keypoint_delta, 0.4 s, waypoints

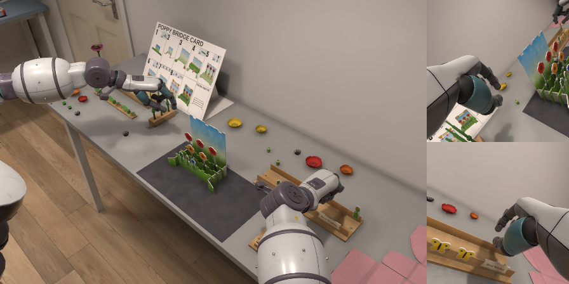R 284 833 733, 36 89 28, 72 -46 52, 0, tips 24 59 150, 30 96 154, 9 55 93. L -212 770 1121, 37 92 7, -91 38 -16, 0, tips 24 -60 149, 30 -96 155, 8 -54 93. Base. Camera 922, -3 64 77, 100 4 0

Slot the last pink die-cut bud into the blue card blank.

R580512470497501500503496505t500500500i500500500m500500500 L500501500t500500500i500500500m500500500 B500500500
